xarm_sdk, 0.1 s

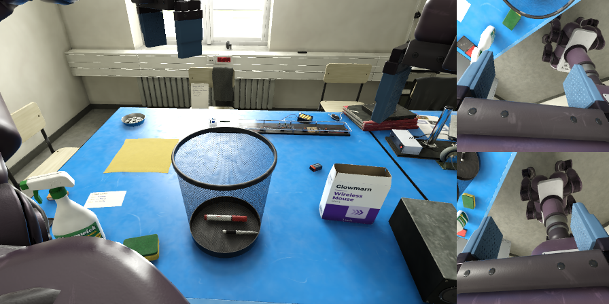R 451 85 527, 0 0 -100, 0 -100 0, 94. L 381 449 555, 0 0 -100, 0 -100 0, 94. Camera 160 66 639, 55 61 -57, 74 -67 0
right.set_servo_cartesian([450.6, 84.5, 527.3, 179.9, 0.0, 0.1])
right.set_gripper_position(850)
left.set_servo_cartesian([380.8, 449.4, 555.3, 179.8, 0.0, 0.0])
left.set_gripper_position(850)

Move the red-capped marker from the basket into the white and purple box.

right.set_servo_cartesian([450.5, 84.6, 527.7, 179.9, -0.1, 0.1])
left.set_servo_cartesian([382.9, 448.8, 552.3, 179.8, 0.0, -0.5])
